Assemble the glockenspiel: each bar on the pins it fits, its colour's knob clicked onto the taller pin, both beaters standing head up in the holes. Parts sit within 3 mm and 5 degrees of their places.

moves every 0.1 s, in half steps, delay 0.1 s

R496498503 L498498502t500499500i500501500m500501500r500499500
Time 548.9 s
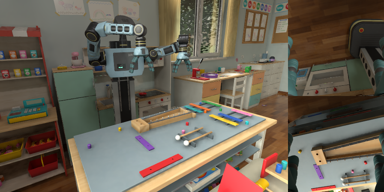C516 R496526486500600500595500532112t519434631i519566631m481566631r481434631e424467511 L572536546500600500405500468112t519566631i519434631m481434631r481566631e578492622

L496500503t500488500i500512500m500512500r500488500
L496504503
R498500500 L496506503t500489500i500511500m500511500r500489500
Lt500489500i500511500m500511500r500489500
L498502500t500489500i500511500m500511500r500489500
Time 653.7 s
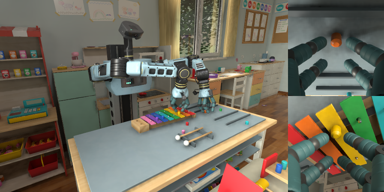C516 R547576456500597526400500498019t518483631i519518631m481511629r481487629e470518441 L595589474513597478586500551024t518520631i519480630m481479631r481520631e595521561

Rm500506502r500496502
Rm500504501r500497501
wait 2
Rt500504500i500495500m500496500r500504500 L496500501500498500500t500491500i500509500m500509500r500495500
hold
Rt500504500i500495500 L498500500500498500500t500496500i500504500m500504500
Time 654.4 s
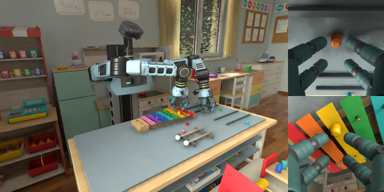C516 R547576456500597526400500498018t518483631i519517631m481517631r481483631e470517441 L595589474513597478586500551021t518519631i519481630m481481631r481520631e595521561

R496502503500502500500t500504500i500495500m500496500r500504500 L498500500500498500500i500499500m500504500r500495500
R496512503t500504500i500495500m500496500r500504500 L498498500r500495500
R496520503t500504500i500495500m500496500r500504500 L498494500t500498499i500502499m500502499r500498499
R498526502t500505500i500495500m500496500r500504500 L498482500t500495499i500508498m500506498r500495498
R498524502t500505500i500495500m500496500r500504500 L498472500t500493498i500511497m500508497r500493497
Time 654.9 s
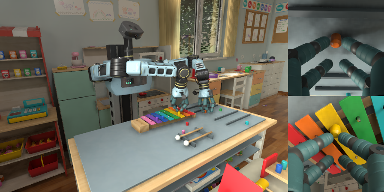C516 R547578456500597526400500499003t518490631i519509631m481510631r481490631e470518441 L595589474513597478585500553013t518514631i519485631m481488630r481512631e595520561

R496522503t500499500i500501500m500496500r500504500 L498466500m500507497
Rm500496500r500504500 L500470500t500494498m500505498r500495498
Rt500503499i500495498m500497499r500503499 L500480500
Rt500507498i500491497m500493496r500507496
hold
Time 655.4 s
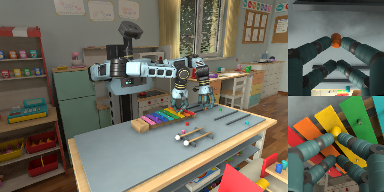C516 R547578456500597525400501499003t518491630i519509630m481507631r481493631e470519441 L595583474513597478585500553010t518513631i519487631m481494628r481508629e594520562

Rm500494497
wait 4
L499500496
hold
hold
hold
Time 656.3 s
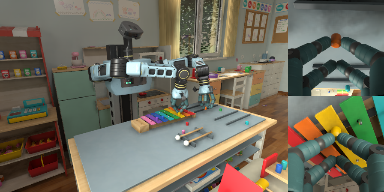C516 R547578456500597525400501499002t518491630i519509630m481506630r481494630e470519441 L595583474513597478585500553010t518513631i519487631m481494628r481508629e594520561

hold
R496496501t500503499i500495499m500497499r500503499
R496478499t500499500i500500499m500499500r500500501 L498498498
R493468493502502500500t500498500i500502500m500502500r500498500 L489490496500506500500
R483462485502504500500t500495500i500505500m500504500r500496500 L476480490500512500500
R468462469500508500500t500490501i500511501m500512500r500488500 L452472478500522500500
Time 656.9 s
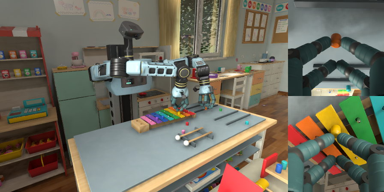C516 R546576456500597525400500499004t518490630i519510630m481507631r481492631e470518441 L595583473513597478586500551010t518513631i519487631m481494628r481508629e594520561

R455464451500510500500m500512501e459476474 L429470463500528500500
R442464431500512500500t501494500r500491500e444476467 L407470451500534500500
R433466416500512500500m500505500r500495500e435478464 L393472443498536500500
R426468409500514500500t500498500 L384474438498538502500
R424472407500514500500i500501500 L382478439498538502500
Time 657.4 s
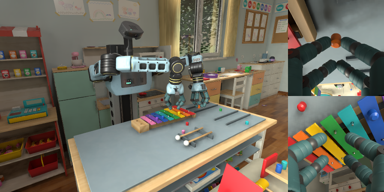C516 R537568444502597525400501507023t519480631i519520631m481519631r481480631e460513435 L579577465508597476595500533010t518513631i519487631m481494628r481508629e594515553

R424478409500514500500m500501500 L385484440498538502500
R429484415500512502500 L393492445500538502500
R439494429500512502500 L416500457498534502500
R455502447500510500500 L440508469498528502500
R470506468500508500500 L465508484
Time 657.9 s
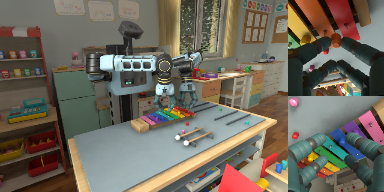C516 R522565425505597526401501517025t518479631i519520631m481520631r481480631e445512429 L557575453500597474600501506010t518513631i519487631m481494628r481508629e591511535

hold
hold
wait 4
L498500502
L499500504
hold
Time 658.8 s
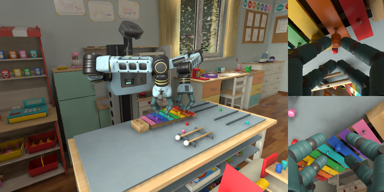C516 R521566423505597525402500519025t518479631i519520631m481520631r481480631e443512428 L555576452499596474600502502010t518513631i519487631m481494628r481508629e590511534

hold
hold
L498502502502502500500
L496504503
L496510503e497496494
L498514502
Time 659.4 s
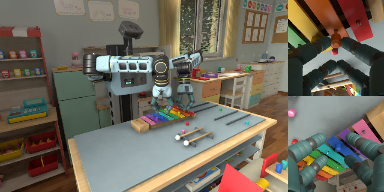C516 R521566423505597525402500519025t518479631i519520631m481520631r481480631e443512428 L555577452499597474600502502010t518513631i519487631m481494628r481508629e590511534

L498514502502500498500
L498512502
L498508500
L498506500500500500500
hold
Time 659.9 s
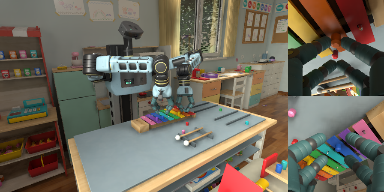C516 R521566423505597525402500519025t518479631i519520631m481520631r481480631e443512428 L555579453500597475600501501010t518513631i519486631m481494628r481508629e590511533

hold
hold
Lt500496498i500508497m500502499r500498499
L498498502t500499500i500503499m500501500r500499500
L498492502t500501500i500499500m500499500r500501500
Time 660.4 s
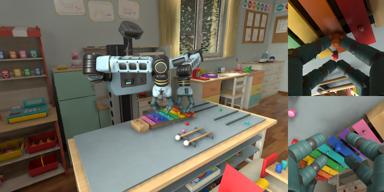C516 R521566423505597525402500519025t518479631i519520631m481520631r481480631e443512428 L555579453499597475600501501010t518513631i519486631m481494628r481508629e590511533

L498484502498500498500t500503500i500497500m500497500r500503500
L498476500t500503500i500496500m500496500r500504500
L498474502
L498480502m500494501r500505501
Lt500501500m500493502r500505502
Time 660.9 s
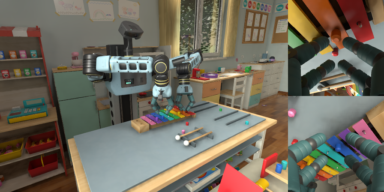C516 R521566423505597525402500519025t518479631i519520631m481520631r481480631e443512428 L555576453500597474600501501018t518517631i519483631m481490629r481511629e590510534

Lr500505502
Lm500495501r500504501
Lm500497501r500503501
hold
Lt500496500i500505500m500504500r500496500
L496498501500498498500m500504500
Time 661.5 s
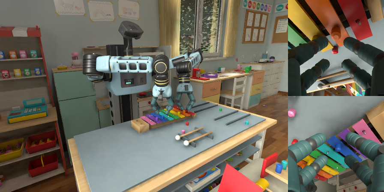C516 R521566423505597525402500519025t518479631i519520631m481520631r481480631e443512428 L555575453500597474600500501019t518517631i519482631m481483631r481517631e590510534

L496500501t500496500m500504500r500495500
L498502500t500496500i500505500m500504500r500496500
L498508500t500496500i500505500m500504500r500496500
L498516500500502500500t500496500i500505500m500504500r500496500
L498524500t500496500i500505500m500504500r500496500
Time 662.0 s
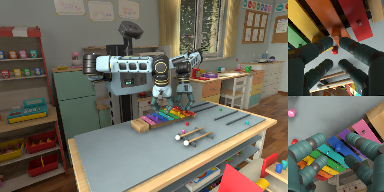C516 R521566423505597525402500519025t518479631i519520631m481520631r481480631e443512428 L555576453501597474600500502005t518511631i519489631m481489631r481511631e590510533

L498526500t500496500i500505500m500504500r500496500
L498524500t500501500i500499500m500504500r500496500
Li500499500m500504500r500496500
Lt501497499i500505498m500503498r500497498
Lt501494498i500509497m500507496r500493496
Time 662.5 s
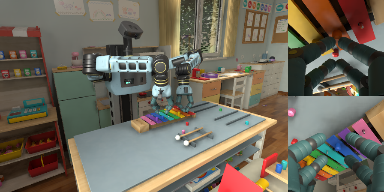C516 R520566424505597525402501519025t518479631i519520631m481520631r481480631e443512428 L554578452501597474600500501002t518510630i519492630m481493631r481507631e590511533

L500518502
Lm500506497
R500498500 L500514502t500496499i500506498m500504498r500496498
R502496500500508500500 L500498502t500499500i500502500m500501500r500499500
R504494501500518500500 L501480504500498500500t500501500i500499500m500499500r500501500
R509494505500534500500 L510472500498492500500t500504500i500497500m500497500r500503500
R513494508500548500500 L522472498496486499500t500506500i500495500m500495500r500505500
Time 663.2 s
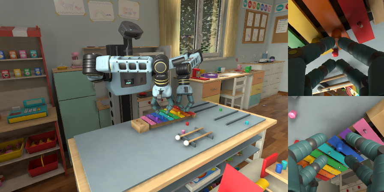C516 R521566423507597525403500524025t518479631i519520631m481520631r481480631e443512428 L555577452501597475600500502002t518510630i519491630m481492630r481507631e590511533

R520496513500564500500 L547478492493480497500t500509500i500490500m500488500r500512500
R529500515500574500500e501480506 L573486486493474497500t500507501i500491501
R536506518500580500500 L598492480493468497500i500493501r500509501
R542510519500584500500 L615496475493466497500t500502501m500496501e504504510
R544514521500584500500 L625498473493466497500
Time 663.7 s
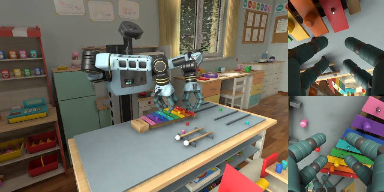C516 R527566426517597519424500565025t518479631i519520631m481520631r481480631e442509429 L568574450506596472598499518022t518519631i519481631m481481630r481519631e591511536

R546516521500586498500 L631500472493466495500r500501500
R546518523500586498500 L631502472493466495500i500499500
R546518523500586498500 L633506472493466495500
R546518523500584500500 L631506472493466495500
R548520522500584500500 L631508472493466495500
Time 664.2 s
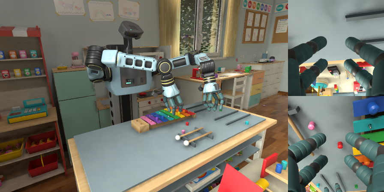C516 R537569429525597506475500597025t518479631i519520631m481520631r481480631e447505432 L594574443514594470591499541024t518520631i519480631m481480631r481520631e592513536

R548520522500586498500 L631510470493466495500
R548522522500586498500 L631512470493466495500
R546522521500586498500 L621514472493466495500
R546524521500586498500 L609516476493466493500
R542524521500586498500 L584516480493470493500
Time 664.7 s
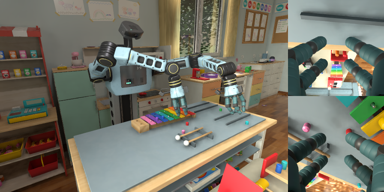C516 R548574434523597490539500592025t518479631i519520631m481520631r481480631e461501441 L623577437524593472578499563024t518520631i519480631m481480631r481520631e589518527

R540524520500584498500 L559516486493474495500
R533522517500576498500 L531510493495482497500
R527522514500568498500
R515518508500554498500e539524526
R509512507500540498500e527524516
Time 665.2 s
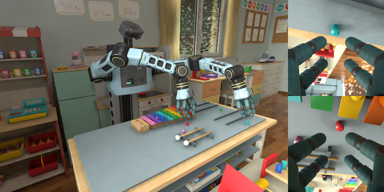C516 R555579436516597480577500563025t518479631i519520631m481520631r481480631e471502449 L631579435529592472570500572024t518520631i519480631m481480631r481520631e588520522

R502508502500524500500
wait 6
L496498501
hold
hold
R500508498
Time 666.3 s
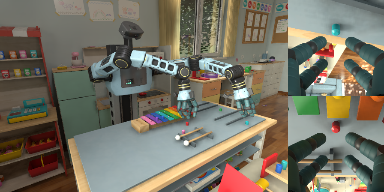C516 R556580436513597478585500552025t518479631i519520631m481520631r481480631e475505451 L631579435529591472569500572024t518520631i519480631m481480631r481520631e588520522

R501518496
R503528491498502498500e509528494
R503534491e506536489
R501534494
R498532498
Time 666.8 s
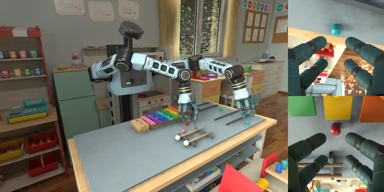C516 R557586435513596477586500551025t518479631i519520631m481520631r481480631e476509450 L631579435529591472569500572024t518520631i519480631m481480631r481520631e588520522

R498524500
R498514500
R498508500
hold
R496500501
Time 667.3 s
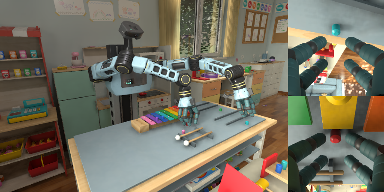C516 R557589435513596477586500551025t518479631i519520631m481520631r481480631e476511450 L631579435529591472569500572024t518520631i519480631m481480631r481520631e588520522

hold
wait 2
Rt500505500i500496500m500495500r500505500
R498498500500498500500
Ri500496500m500495500
Rt500505500i500496500m500495500r500505500
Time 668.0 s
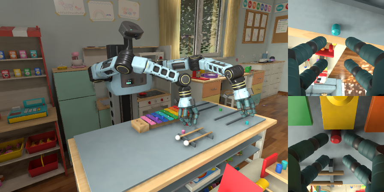C516 R557589435513596477586500552017t518484631i519517631m481516631r481484631e476511450 L631579435529591472569500572024t518520631i519480631m481480631r481520631e588520522

R496498503500498500500t500505500i500496500m500495500r500505500
R496494503i500496500
R498482502500496500500t500501499i500498499m500499499r500501499
R499470504500492500500t500503498i500493497m500495498r500505498
R502456514500482500500t500506497i500490495m500492496r500508496
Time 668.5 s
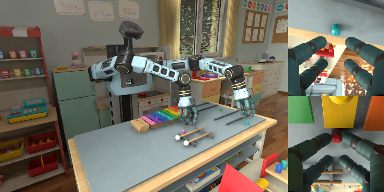C516 R557588435514596477585500553012t518487631i519515631m481512631r481488631e476511450 L631579435529592472569500572024t518520631i519480631m481480631r481520631e588520522

R506448525500472500500i500491497r500507497
R511444541500462500500m500495498
R517446552500456500500
R520450561500452500500i500491497
R523458565500450500500
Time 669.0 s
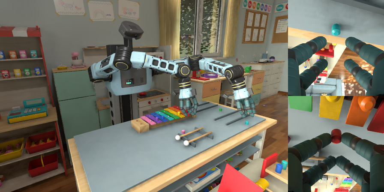C516 R559578442518596481571501571011t518487630i519514631m481507628r481493628e474507450 L631579435529591472569500572024t518520631i519480631m481480631r481520631e588520522

R523468567500450500500
R523476567500450498500
R521488563500450498500
R518500558500452498500
R513514544500458500500
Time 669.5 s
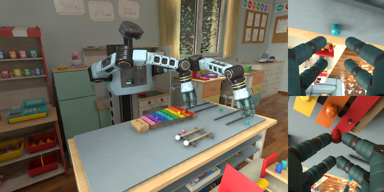C516 R565573455524596488542501591011t518487630i519514631m481506628r481493628e476505452 L631579435529591472569500572024t518520631i519480631m481480631r481520631e588520522

R509522531502466500500
R505520517502478500500
hold
hold
hold
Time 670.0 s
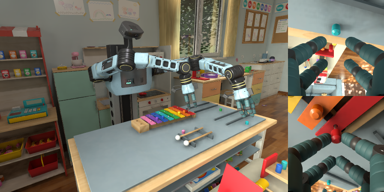C516 R567576460526596493524500597011t518487630i519514631m481506628r481493628e478509453 L631579435529592472569500572024t518520631i519480631m481480631r481520631e588520522

R496498501
hold
R496500499 L500502498
R495504497504500497500 L503512493
R497508496 L508522488
R497512496 L510532488
R498514498 L509534490
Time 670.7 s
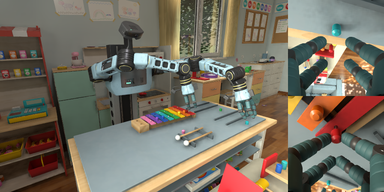C516 R567577459527596495524498597011t518487630i519514631m481506628r481493628e477509452 L632583433529592472570500572024t518520631i519480631m481480631r481520631e587522519

R496514501 L505532495498500498500
R496512503 L500526498
L498518500
hold
L496504503
